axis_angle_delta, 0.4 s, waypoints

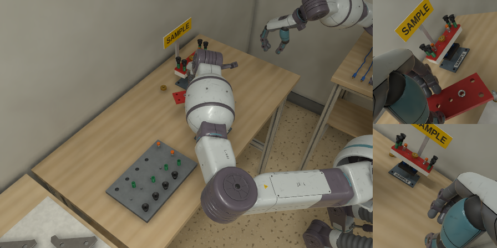R 690 -115 239, 0 0 -100, 99 15 0, 28, tips 21 34 153, 34 82 155, 9 82 154. L 761 266 206, 0 0 -100, -91 41 0, 35, tips 20 -31 152, 33 -83 154, 10 -88 154. Camera 92 997 1123, 47 -47 -75, -71 -71 0

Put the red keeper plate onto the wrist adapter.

right position: 0.0 0.0 0.0; rotation: -0.66 -0.70 -0.26 0.1; gripper: 2.9; thumb: 0.0 0.0 0.0; index: 0.0 0.0 0.0; middle: 0.0 0.0 0.0
left position: -7.2 -0.8 2.3; rotation: 0.00 0.00 1.00 27.8; gripper: 2.0; thumb: 0.4 -2.4 -0.7; index: -0.1 0.8 -0.2; middle: -0.1 1.2 -0.4
